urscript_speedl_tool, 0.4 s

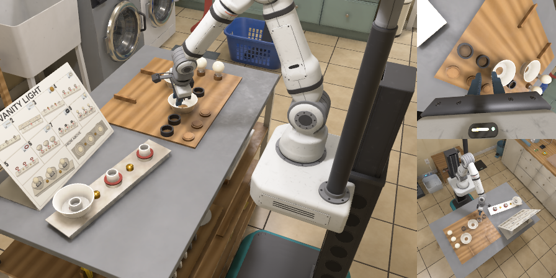R -97 879 1265, -15 92 36, -34 -39 86, 23. Base. Camera 1015, 1 64 77, 100 -2 0

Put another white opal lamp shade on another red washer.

speedl(in_tool([-0.090, 0.033, 0.133, 0.00, -0.14, 0.30]), a=5)
rq_move(202)
set_base([0.000, 0.000, 0.000])
